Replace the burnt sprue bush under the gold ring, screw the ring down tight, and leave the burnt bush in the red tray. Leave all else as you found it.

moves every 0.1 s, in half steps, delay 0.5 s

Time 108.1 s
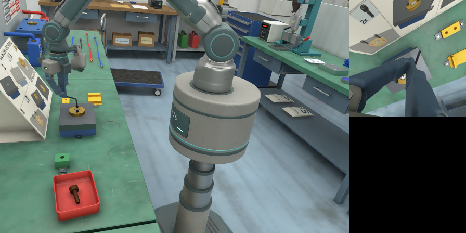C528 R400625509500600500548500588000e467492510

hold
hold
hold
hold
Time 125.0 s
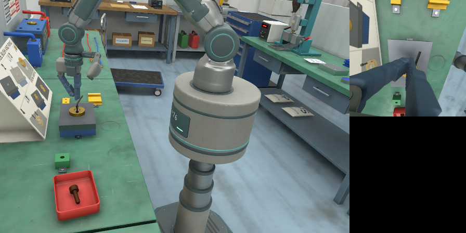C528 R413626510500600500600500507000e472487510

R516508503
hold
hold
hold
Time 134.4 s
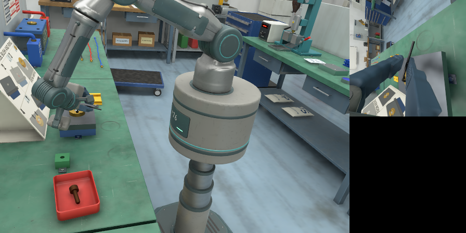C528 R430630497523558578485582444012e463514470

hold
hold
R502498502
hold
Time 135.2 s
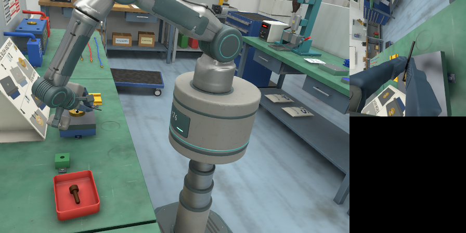C528 R430630497523558578485582444004e463514470

R500478500505502486500
R498472504503504492500
R499468512496508504500
R498464526485512517500
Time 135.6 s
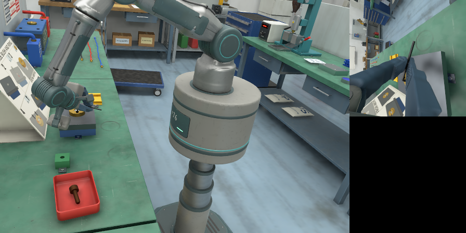C528 R430629497524557579486582444004e463514470

R498468542475516525500
R494480566463522531500
R493494584456526532500
R489504599452530534500
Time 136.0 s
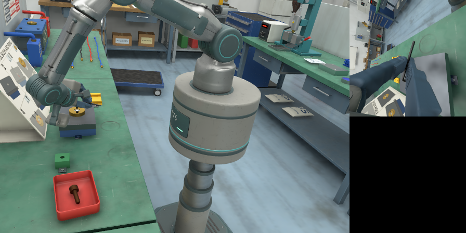C528 R429624498529555578489583445004e463513472

R490506603451530534500
R489506604449530534500
R488506602448530534500
R487512597449530536500
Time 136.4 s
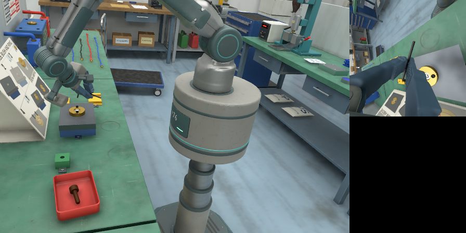C528 R428620511525577559465564431004e467496488

R488518593450532536500
R488530578456530535500
R488542565463530531500
R489550554466528529500
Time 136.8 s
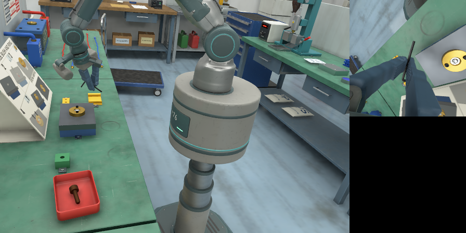C528 R425622532514597522438526425004e474485515

R492552550467528531500
R492554551466528531500
R491556547467528528500
R490556543470526527500
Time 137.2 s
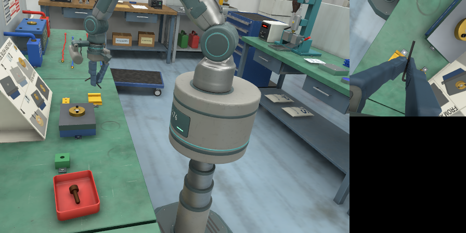C528 R422629549491599490422486439004e477486537

R493548529477520520500
R497532514488510514500
R498514500
R501504494500500502500
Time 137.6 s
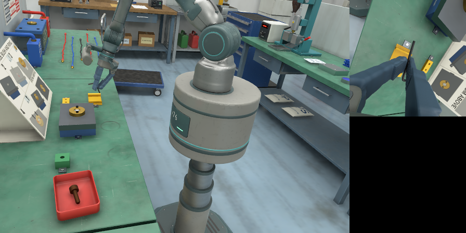C528 R420640561468590471417458462004e477497556

hold
hold
hold
hold
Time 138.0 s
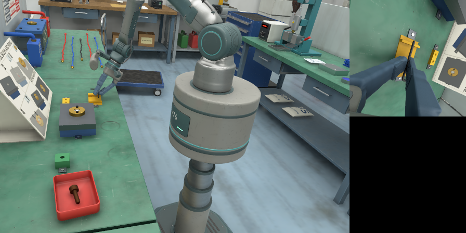C528 R419648566456583466419447474004e476506565

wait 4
R503496496
hold
hold
hold
R502502498500502500500
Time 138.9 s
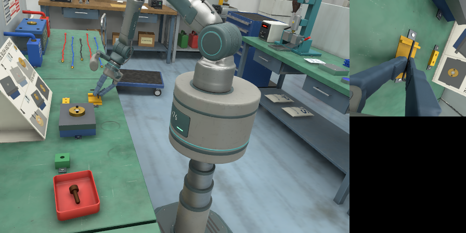C528 R418648565456583466419447475004e476507565

R504508499
R505514497502502498500
R504514499
R502512498502502500500
R502506498
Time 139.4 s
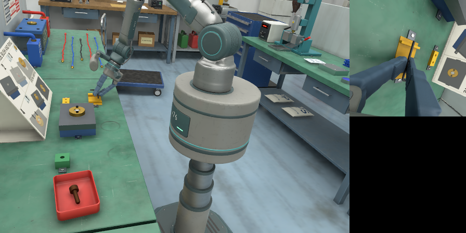C528 R418648565456583466419447475004e476507565

hold
R504498499500500500510
R502498498500500500503
hold
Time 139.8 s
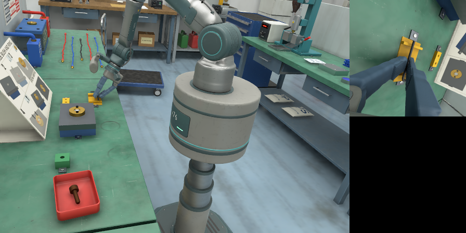C528 R419651565456584467418448475004e475509565

hold
hold
hold
hold
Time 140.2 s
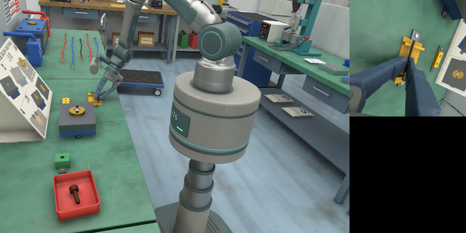C528 R419652565456584468419447476005e474509565

hold
hold
hold
hold
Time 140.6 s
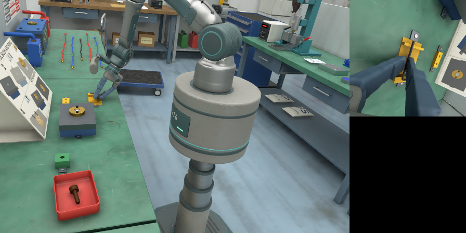C528 R419652564456584468418448475007e474509565

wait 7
R506496503
R507492505
R511482506
R513468506500500500522
R515450508
R515436508
R515420508
R513408508
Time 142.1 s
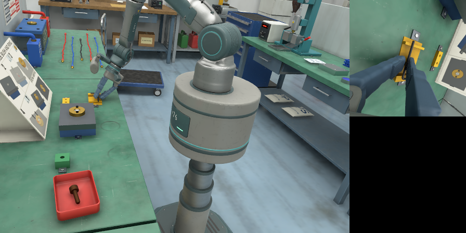C528 R420650566456584468418448476008e476508565

R513404508
R511412506
R510432504
R508454503
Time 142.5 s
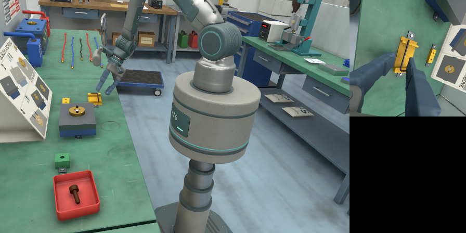C528 R422638567456584468418448476030e482498563

R504476503
R502490500
hold
hold
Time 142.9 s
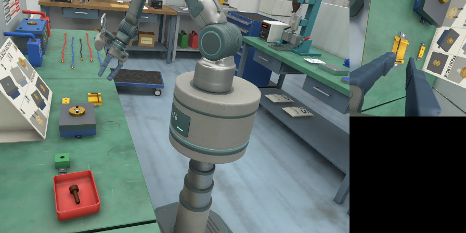C528 R424621569456584468418448475030e490486558

hold
hold
hold
hold
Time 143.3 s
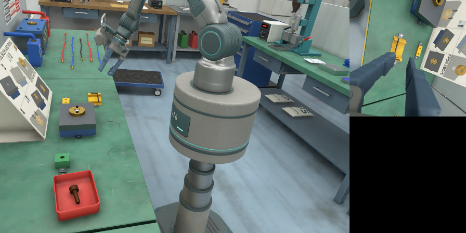C528 R424618569456584468418448476030e492484557

hold
hold
hold
hold
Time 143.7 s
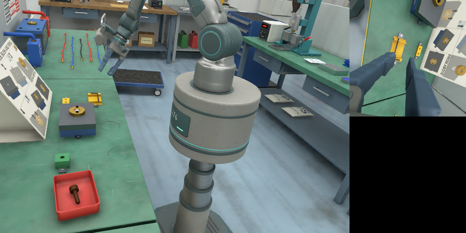C528 R424618569456584468418448475030e492484557

hold
hold
hold
hold
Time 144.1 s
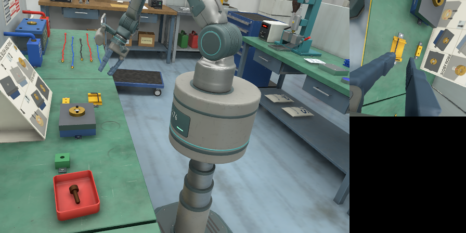C528 R424618569456584468418448475030e492484557

done
